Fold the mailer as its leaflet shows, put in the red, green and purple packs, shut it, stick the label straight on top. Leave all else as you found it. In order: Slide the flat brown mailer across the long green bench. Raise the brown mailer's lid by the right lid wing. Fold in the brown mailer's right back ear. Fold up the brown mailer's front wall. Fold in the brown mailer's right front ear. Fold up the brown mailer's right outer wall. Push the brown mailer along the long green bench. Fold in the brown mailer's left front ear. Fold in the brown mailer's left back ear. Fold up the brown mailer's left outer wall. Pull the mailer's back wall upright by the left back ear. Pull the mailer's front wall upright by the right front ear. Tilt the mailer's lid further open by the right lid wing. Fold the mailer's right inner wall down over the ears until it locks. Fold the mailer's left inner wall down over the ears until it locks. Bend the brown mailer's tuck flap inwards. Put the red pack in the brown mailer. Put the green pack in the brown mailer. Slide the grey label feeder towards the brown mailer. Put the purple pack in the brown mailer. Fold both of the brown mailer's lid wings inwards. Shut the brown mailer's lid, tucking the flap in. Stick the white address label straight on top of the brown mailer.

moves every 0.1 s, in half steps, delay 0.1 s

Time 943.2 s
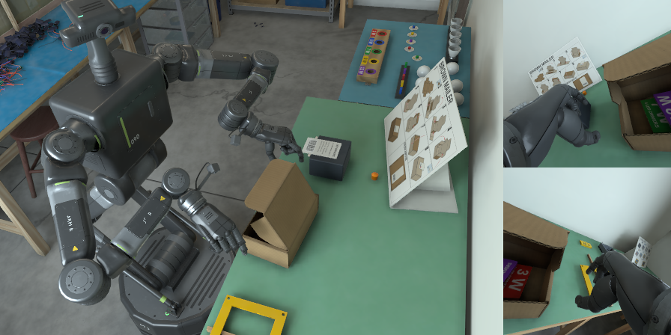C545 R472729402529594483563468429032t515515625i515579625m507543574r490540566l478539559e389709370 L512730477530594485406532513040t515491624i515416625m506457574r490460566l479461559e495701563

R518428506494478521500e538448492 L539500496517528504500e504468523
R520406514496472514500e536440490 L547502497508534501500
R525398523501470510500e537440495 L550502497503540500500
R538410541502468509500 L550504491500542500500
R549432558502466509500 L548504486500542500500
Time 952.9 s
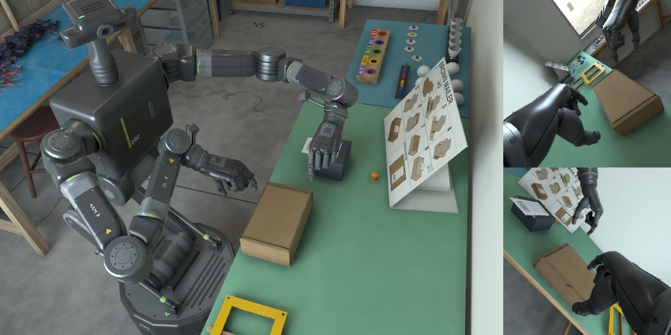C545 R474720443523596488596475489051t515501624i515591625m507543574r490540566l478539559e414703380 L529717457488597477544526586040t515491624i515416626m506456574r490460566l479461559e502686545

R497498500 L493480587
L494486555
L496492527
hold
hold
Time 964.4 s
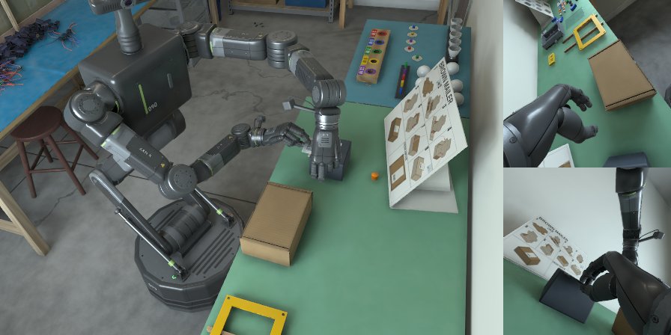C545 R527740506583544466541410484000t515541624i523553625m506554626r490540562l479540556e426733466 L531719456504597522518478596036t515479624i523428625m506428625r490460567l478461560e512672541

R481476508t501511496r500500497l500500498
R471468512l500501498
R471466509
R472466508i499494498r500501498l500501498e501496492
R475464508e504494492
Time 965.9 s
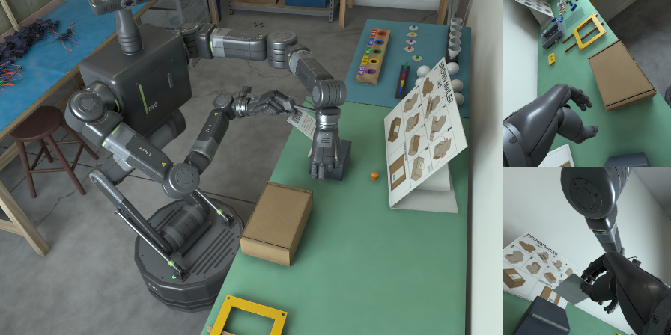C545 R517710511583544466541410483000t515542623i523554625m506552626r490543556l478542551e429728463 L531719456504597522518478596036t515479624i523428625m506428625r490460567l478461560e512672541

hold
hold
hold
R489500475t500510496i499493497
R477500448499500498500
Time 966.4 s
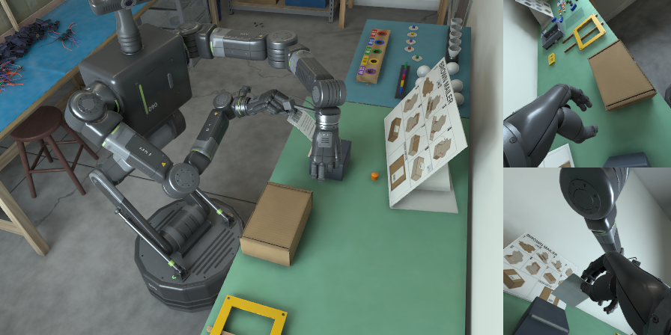C545 R517710511583544466541410484000t515542623i523554625m506552626r490543556l478542551e429728463 L531719456504597522518478596036t515479624i523428625m506428625r490460567l478461560e512672541

R466502419497500500500e459502424
R458502404496500498500e451496411
R455502394494500500500e439492403 L497498500
R454504393e430490405
R455502394496500501500e425484409
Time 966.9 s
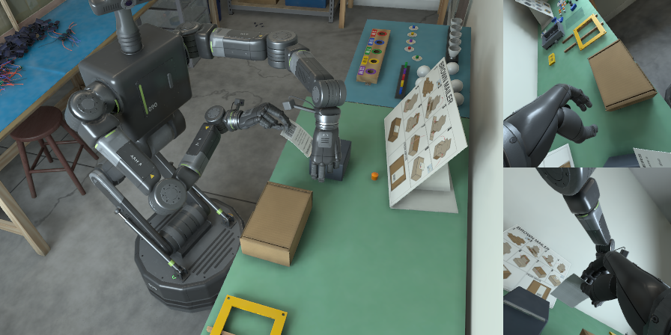C545 R509711493583543465540410486000t514542623i523553625m506552626r490543556l478542551e419728446 L531719456504597522518478596036t515479624i523428625m506428625r490460567l478461560e512672541

R455502394496500501500e421480413
R456502393494502500500e416474416
R456504393494502500500e411470423
R455504394e406464430
R455504394496500501500e403460435
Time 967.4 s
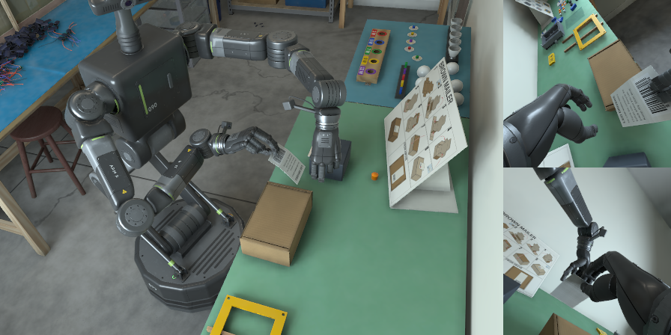C545 R499712467583542463541409489000t514542623i523553625m506552626r490543556l478542551e400723426 L531719456504597522518478596036t515479624i523428625m506428625r490460567l478461560e512672541

R456502396496500501500e401456442
R459502399494500500500t499510497i499494498e405456452
R462502412e416458463
R468502428497500500500
R481500459
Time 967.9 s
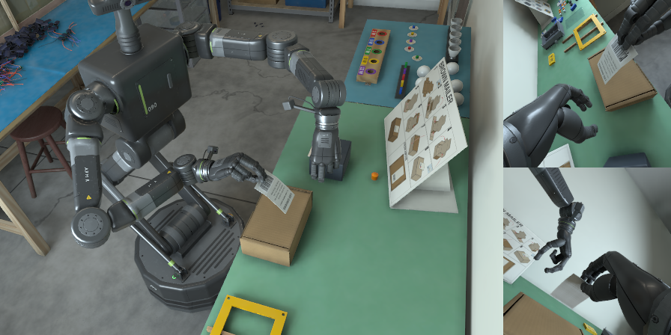C545 R489713443583540462541409492000t514541624i523553625m506552626r490543556l478542551e378713413 L531719456504597522518478596036t515479624i523428625m506428625r490460567l478461560e512672541

hold
hold
hold
hold
R500498503
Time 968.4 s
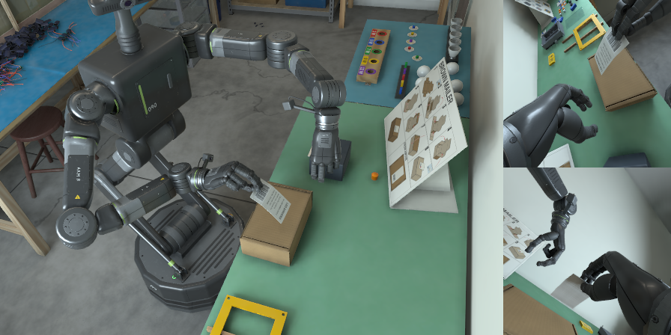C545 R487713437583540462541409493000t514542624i523553625m506552626r490543556l478542551e372711411 L531719456504597522518478596036t515479624i523428625m506428625r490460567l478461560e512672541

R501498504
hold
hold
hold
R503516500 L492502499
R507536496500498500500 L483506496
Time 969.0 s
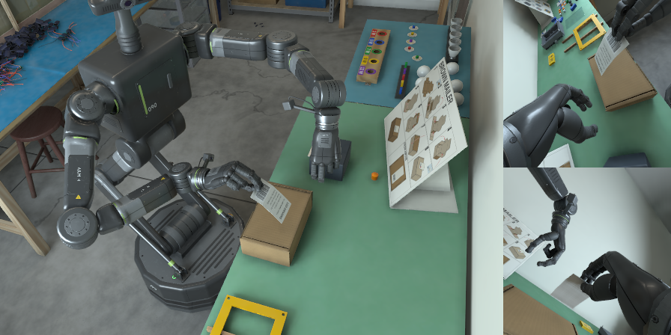C545 R487714437583540461541409493000t514542624i523553625m506552626r490543556l478542551e373711411 L531719456504597522518478596036t515479624i523428625m506428625r490460567l478461560e512672541

R507550496 L475510489
R505552496501498502500 L471510488
R500548500503498503500 L468512487
R494542502502500506500 L466512487
R491536505504500507500e498502501 L467512486
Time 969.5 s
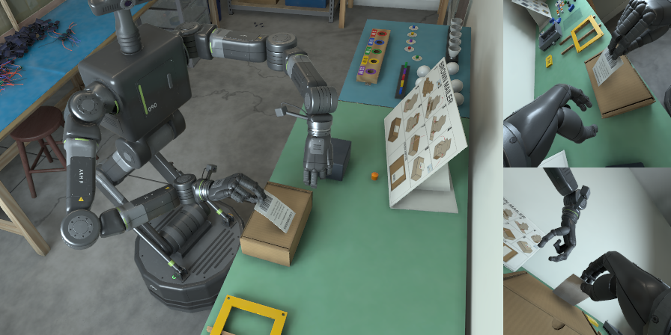C545 R488725436583542463542410492000t514542624i523553625m506552626r490543556l478542551e372715413 L525722453504597522518477596036t515479624i523428625m506428625r490460567l478461560e512673540

R490534506505500512500 L467512486
R491530505506500516500 L468514487
R491530505508500519500 L468514487
R493524504508500519500 L471512490
R495518504507500518500 L478508492e496498493
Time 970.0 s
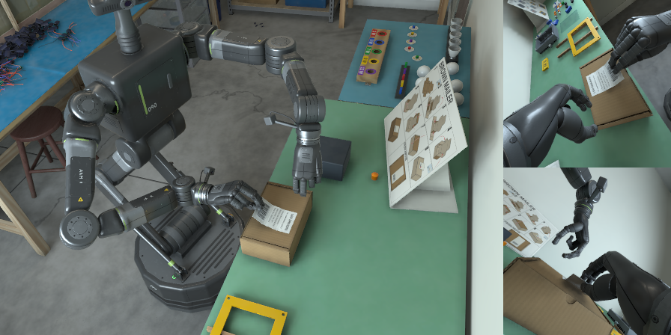C545 R486734437578553465552416488000t514542624i523553625m506552626r490543556l478542551e371715413 L517725449504597522518478596036t515479624i523428625m506428625r490460567l478461560e511675538

L486504496
R498502504
hold
hold
hold
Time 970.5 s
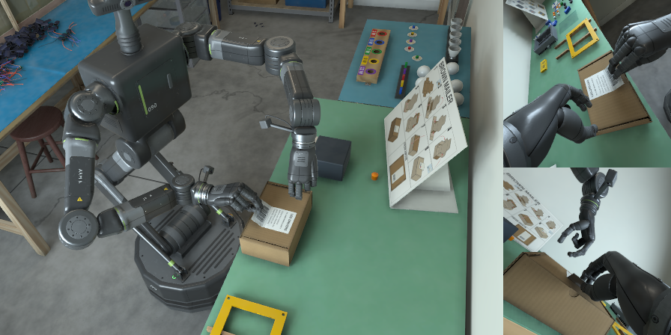C545 R486736437574558467557419486000t514541624i523553625m506552626r490543556l478542551e371714413 L515726448504597522518478596036t515479624i523428625m506428625r490460567l478461560e510675537

hold
L501498504
L502498506
hold
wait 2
R501498502 L492502488
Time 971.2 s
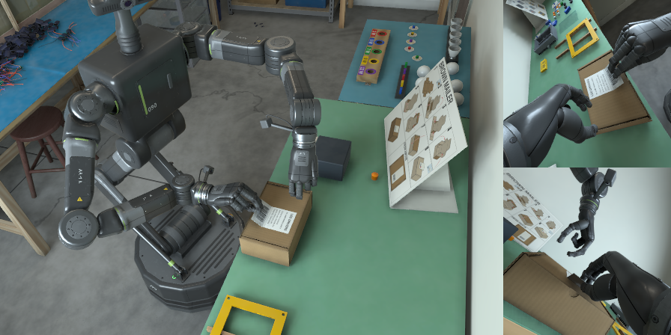C545 R486736438574558467557419486000t514541624i523553625m506552626r490543556l478542551e371714413 L515726448504597522518478596036t515479624i523428625m506428625r490460567l478461560e510675537

R503496500 L484506469
R504496499 L473512450501500502500
R504496499 L472514442
R504498499499502498500 L472514442
L478512453
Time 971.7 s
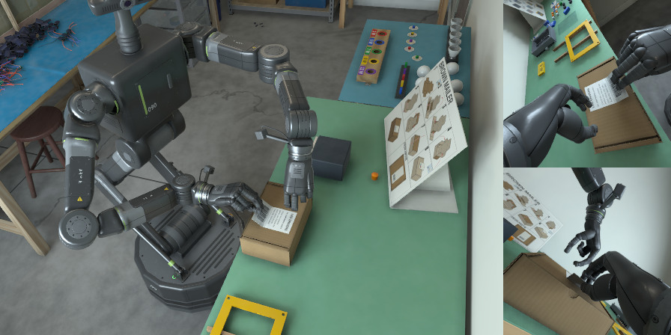C545 R486736437574558467557419486000t514541624i523553625m506551626r490543556l478542551e371714413 L511729439503597523518477596036t515479624i523428625m506428625r490460567l478461560e505676528

L485506473
hold
L498498501499498498500
hold
hold
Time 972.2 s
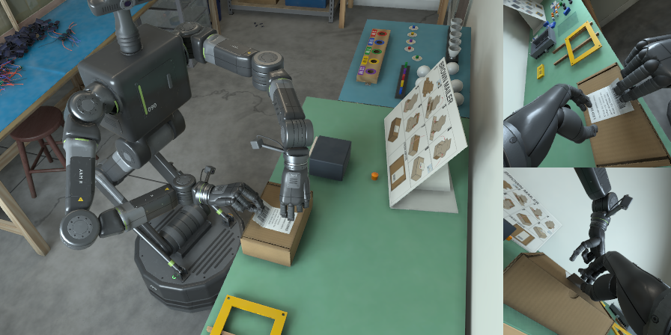C545 R486736437574558466557419486000t514541624i523553625m506551626r490543556l478542551e372715413 L508730433504597523517477596036t515479624i523428625m506428625r490460567l478461560e500677522

hold
Rt500509497i499493497 L500506503500502500500
L501514504
L501524504
L501526504
L500524503
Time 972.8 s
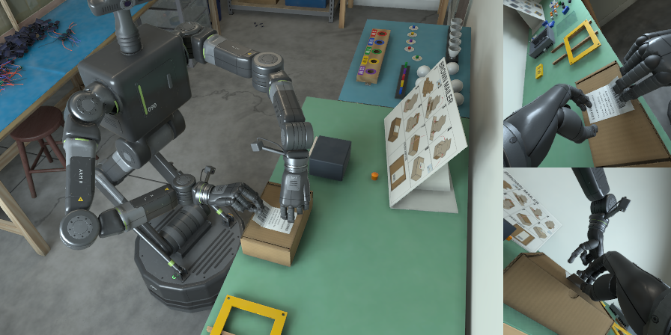C545 R486736437574558466557419486000t514541624i524552625m506551626r490543556l478542551e372715413 L508732434504597523518477596036t515479624i523428625m506428625r490460567l478461560e500679522

L498520504
L498510501
hold
Li501498501
L500506506i501497501
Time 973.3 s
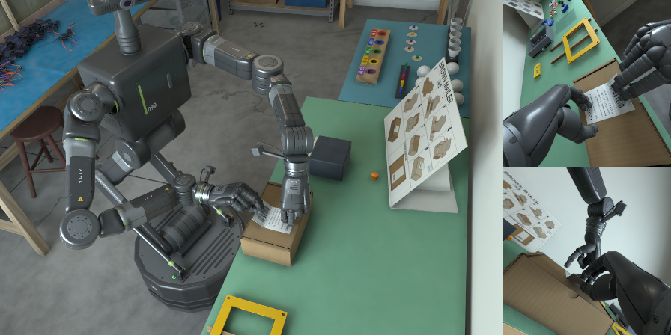C545 R486736437574558466557419486000t514541624i524552625m506551626r490543556l478542551e372715413 L508736433504597522518478596035t515479624i523430625m506429625r490460567l478461560e499681522

Li501496501m501499501
hold
R501496502t500505498i499497498m500496498 Li501495501m501498501
R503494500t501500500i500500501m500499500
R506490500t500499500i500501500m500501500 Li501494501m500498501
R506488500t500498500i500502500m500502500
R506488500t500498500i500502499m500503499 Li501494501m500498501
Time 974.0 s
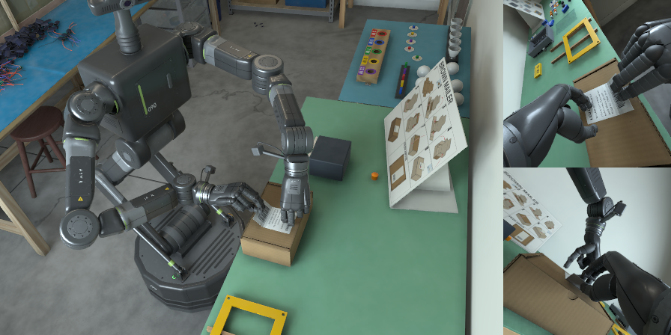C545 R487735437574558466557419486000t514540624i524553625m506552626r490543556l478542551e372714413 L509736433504598522518478596035t515479624i523430625m507428625r490460567l478461560e500681522

R504488502t500497500i500503500m500503500 Li501493501
R504488502t500491500i500509501m500510500r500499504l501498502
R504488502t500484500i500514501m500515500l500499503
R504488502t501481499i500514501m500515500r500498507l501498505 Li501492501
R504488502t501483499i500509500m500510500l500499503 Lm500498501
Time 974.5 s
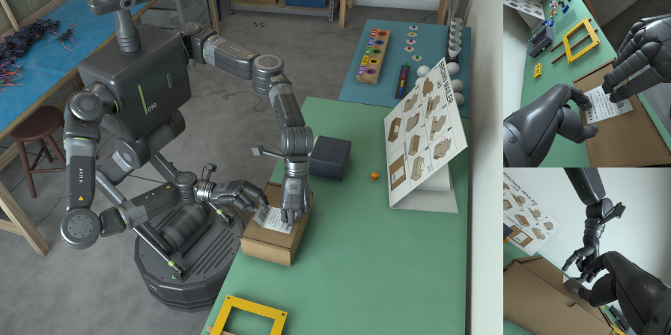C545 R488732437574558466557419486023t515527624i524565625m506565625r490542559l478541553e373714413 L509736433504598522518478596035t515479624i524429625m507428625r490460567l478461560e500681522

R504488499t501488498r500500503
R503488500r500500502l500500502 Li501492501m499498501
R501488502t500499499r500500502 Li502491501
R500490503t499502500 Lm499497501
R500490503t499504501r500500502l500500502
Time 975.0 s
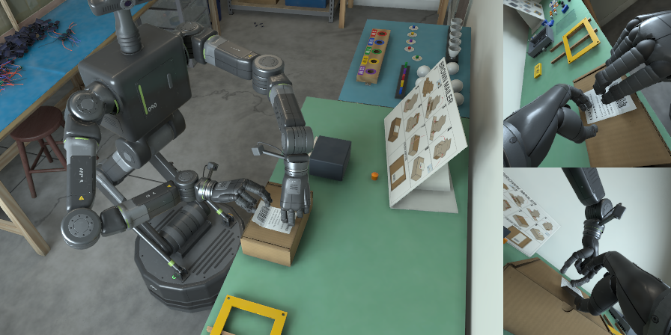C545 R489731436574558466557419486044t516513623i524571625m506572625r490541564l478540557e374713412 L509736433504598522518478596036t515479624i524429625m506428625r490460567l478461560e500681522

Rt499505501r500499501 Li501491501
Rt499506501 Li501491501m500498501
Rt499506501l501499501
Rt500506500 Lm501498501
Li501491501
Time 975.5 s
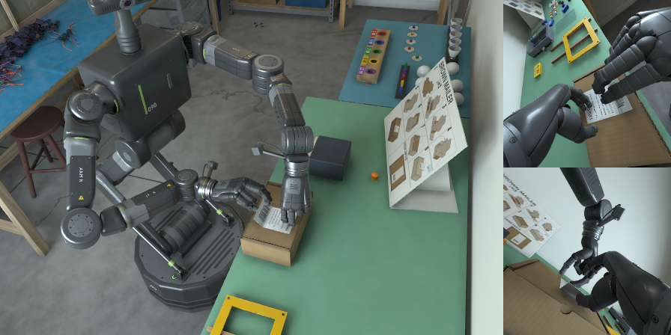C545 R489730436574558466556419486038t515519625i524571625m506572625r490540566l479539559e374713412 L509736434504598522518478596036t515479624i524428625m506427625r490460567l478461560e500681522

R495498504t500504500
R491498505 Li501490501
R487498506
R485498507t500501500
R487498506t500499500e492492496
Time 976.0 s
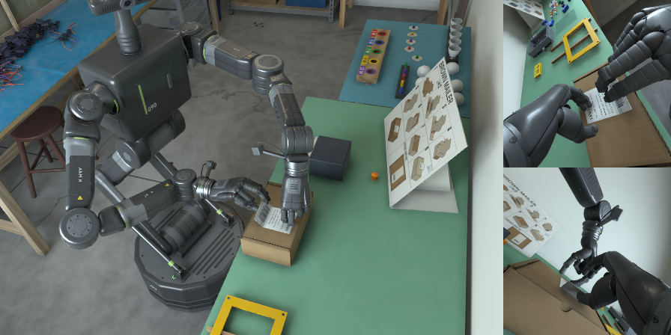C545 R488730437574558466557419486034t515523625i524571625m506572625r490540566l479539560e373713412 L509736434504598522518478596037t515479624i524428625m506427625r490460567l478461560e500681522

R487498506
hold
R495500504
hold
Li501491502
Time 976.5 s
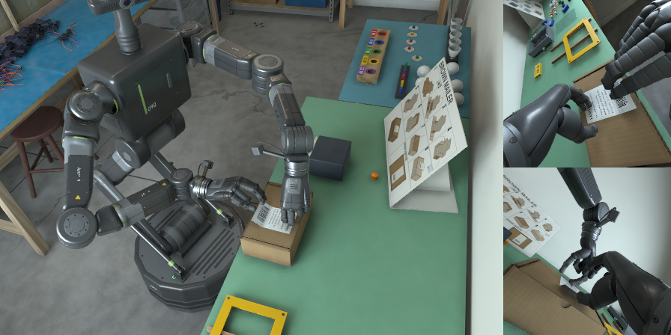C545 R486730437574558466557419486035t515522625i524571625m506572625r490540566l479539560e372712412 L509736434504598522518478596037t515479624i524427625m506427625r490460567l478461560e500681522

hold
R494500505503500500500t500505500i500495500m500495500
R479502510506500500500t500506500i500490500m500489500 Lm500499500
R463508515508500501500t500506500i500495500m500495500
R450522519510502502500t500505500i500494500m500494500
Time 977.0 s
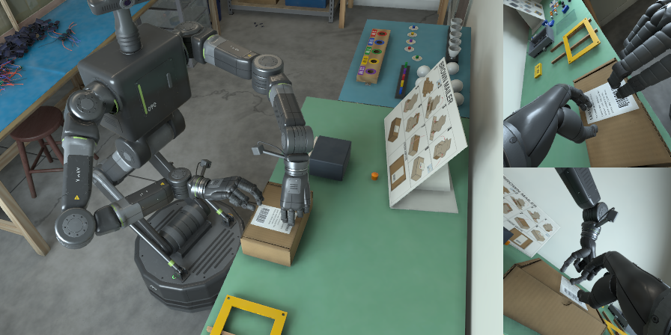C545 R483730439574559467557419484023t515527625i524565626m506565626r490540566l479539560e371712412 L509736433504598522518478596037t515479624i524428626m507427626r490460567l478461560e500681522

R450538519511502501500t500505500 Lm500500499
R459554516508502501500t501508498i499495499m500495498l500500499e472516510 Li501491500m500501500
R474562509507502502500t500501500i500499500m500499500l500501500 Lm500501500
R491564505t499500500l500501500 Li502491500
R504556499503500500500t499498501l500500501 L492508506i502491501
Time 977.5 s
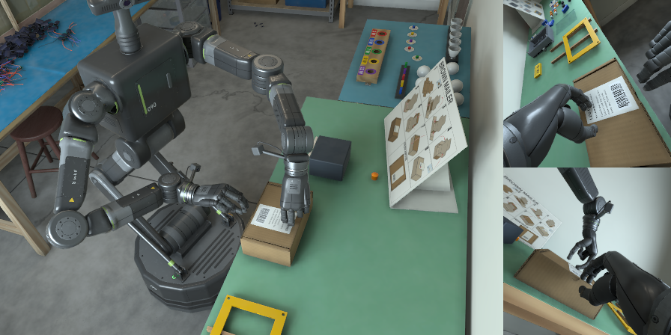C545 R474740442573561470557421478011t516534624i523560625m506560625r490540566l479539559e363715414 L509736434504598522518478596037t515479624i523428625m506427625r490460567l478461560e500681522

R515542496 L482508510
R516524494 L469508516e514494517
R513510497 L456510522
R507502499 L450510527
L442512528503500500500i502494501
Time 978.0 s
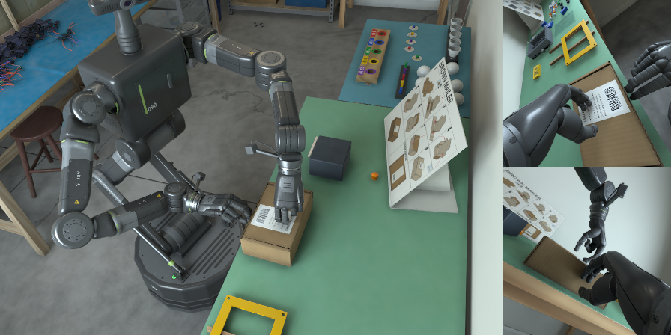C545 R477749441573562471557421477014t515532625i524561626m506561625r490540566l479539560e365719416 L503736435504598521518478596038t515479624i524425626m506427625r490460567l478461560e502680525

Rm500501500 L445510528i502496501
R503498500 L444510527i502497501
L447510527503500500500i502498500
L454512523i501499500
R501498502m500503501 L466510521i501499500
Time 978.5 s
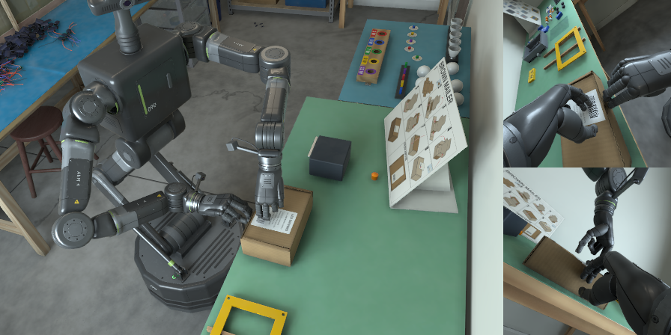C545 R477749441573562471557421477014t515532625i524561626m506560625r490540566l479539560e365719416 L491737440504598521517479596039t515479624i524424626m506427625r490460567l478461560e506679530

L480508514i501500500
hold
Li501500501
Rm500504501
Li500500501
L501500504
L507492502501502502500
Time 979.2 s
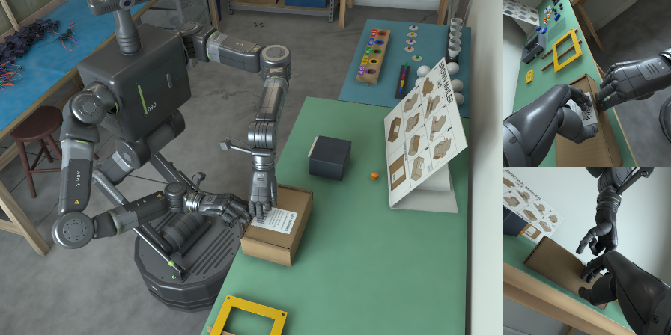C545 R477749441573562471557421477014t515532625i524561626m506560625r490540566l479539560e365719416 L488737442504598521517479596037t515479624i524427626m506427625r490460567l478461560e506679531

Rm500504502 L523486491496506501500i500501500e499494498
L542482478488510502500
L563484463483514504500
Rm501501500 L576490451477518507500i500501499
Rm501499500 L579498451477518507500
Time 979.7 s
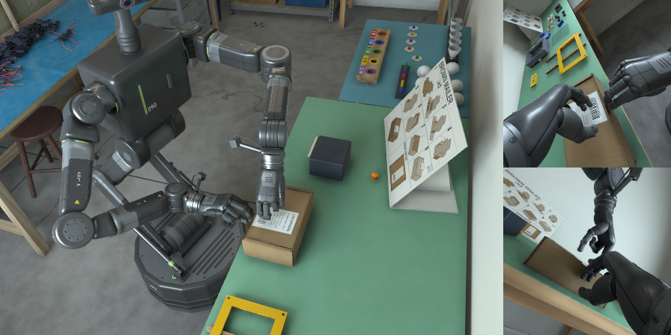C545 R477749440573562471557421477016t515532625i524561626m506564626r490540566l479539560e365719416 L494735438503599515523484596037t515479624i524427626m506427625r490460567l478461560e506679530

Rm500498499 L569506457478516505500
Rm499497499 L546514474486512502500
L525520486490506501500
L506520498
L493516504
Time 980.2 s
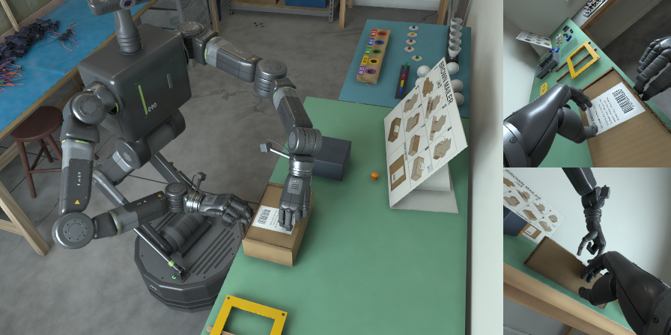C545 R477749440573562471557421477014t515532625i524561626m506561626r490540566l479539560e365719416 L508737428500600501534499594037t515479624i524428625m506427625r490460567l478461560e501686524

L479512512
L466514518t501499500e518504524
L456514522
L448514526t504500500
L445514525t505500501
